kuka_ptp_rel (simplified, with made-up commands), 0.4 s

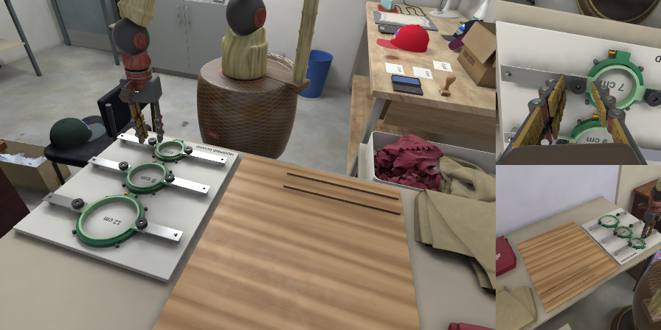R joints 5 1 41 113 0 24 143, 431 -34 68, 0 0 -100, -53 85 0, 38. Torso joints 214. Base. Camera 832 615 559, -62 -45 -64, -61 79 4

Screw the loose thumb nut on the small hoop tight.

PTP_REL {A1 0.08, A2 -5.21, A3 -4.30, A4 1.86, A5 0.05, A6 7.65, A7 -0.14}
